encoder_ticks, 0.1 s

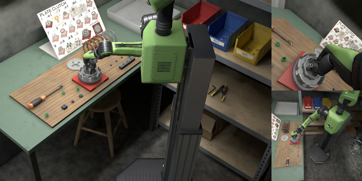R joints -14 35 127 -86 56, 391 -346 951, 2 -6 -100, 77 -64 5, 5, tips 17 33 124, 16 60 125, 7 45 63, -10 43 56. Torso joints 822. Base. Camera 234 1271 2317, -5 -72 -69, -100 3 4
1884,2441,3488,1073,2686,5,17,33,124,16,60,125,7,45,63,-10,43,56,822,0,0,2048

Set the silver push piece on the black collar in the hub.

1905,2426,3480,1045,2634,0,16,47,120,18,46,121,7,45,63,-10,42,56,822,0,0,2048
